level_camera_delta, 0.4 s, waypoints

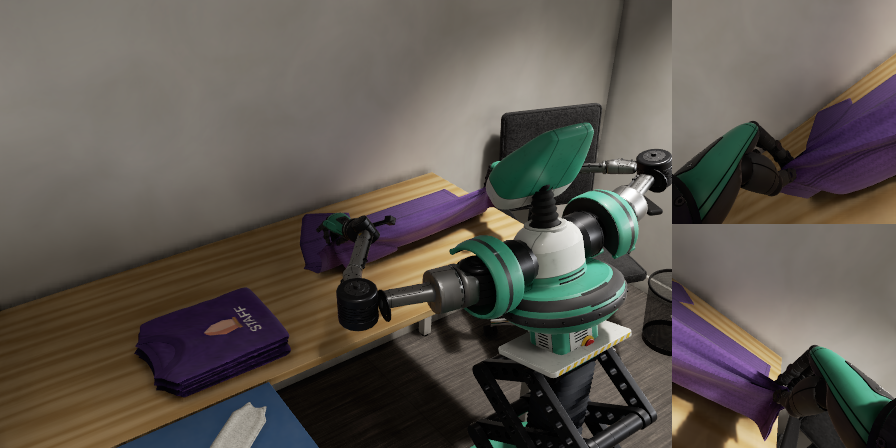R 477 1072 2061, -25 89 39, -47 -46 75, 0, tips 16 38 125, 23 53 126, 2 50 126, -12 47 122, -27 49 110. L -38 1069 1752, -26 88 39, 45 47 -76, 2, tips 17 -35 125, 22 -52 126, 9 -51 127, -12 -47 122, -28 -87 110. Base. Camera 1209, -2 50 86, 100 4 0

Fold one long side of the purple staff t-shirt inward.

R518534472500499501500t505538480i495474487m504489494r500500500l500500500 L518535471500500500498t504461480i496524489m496513493r500500500l500499500 B500500500
